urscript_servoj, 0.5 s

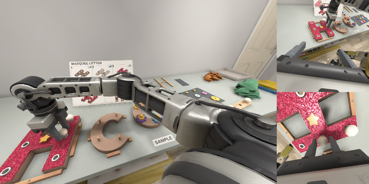R joints 86 8 -82 71 -97 96 10, 497 -3 62, 0 0 -100, 80 -61 0, 41. L joints 5 58 40 117 -67 97 -30, 348 326 221, 41 -72 -56, -87 -50 0, 110. Torso joints 289. Base. Head -44 32. Camera 104 -63 405, 61 -59 -52, -70 -72 0
servoj([1.4956, 0.1471, -1.4258, 1.2461, -1.6861, 1.6783, 0.1684]) # right
rq_move(160) # right
servoj([0.0830, 1.0038, 0.7039, 2.0455, -1.1623, 1.6982, -0.5222]) # left
rq_move(0) # left
set_torso([0.289])
set_base([0.000, 0.000, 0.0000])
set_head([-0.7698, 0.5501])

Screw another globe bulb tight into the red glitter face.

servoj([1.5171, 0.1505, -1.4598, 1.2477, -1.6551, 1.6545, -0.9399]) # right
set_base([0.000, 0.000, -0.0003])
set_head([-0.7718, 0.5499])
